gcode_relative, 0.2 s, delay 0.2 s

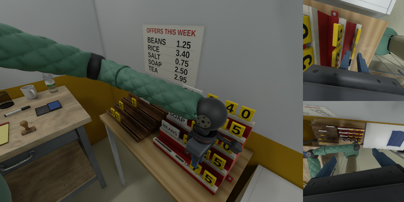R 654 -230 678, 0 0 -100, 0 -100 0, 110. L 525 -234 41, 0 0 -100, -95 30 0, 22. Camera 199 -256 474, 72 45 -53, 51 -86 -3

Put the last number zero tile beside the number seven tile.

T1 G91 G1 X0.0 Y0.6 Z0.1
T2 G91 G1 X8.7 Y39.7 Z9.3
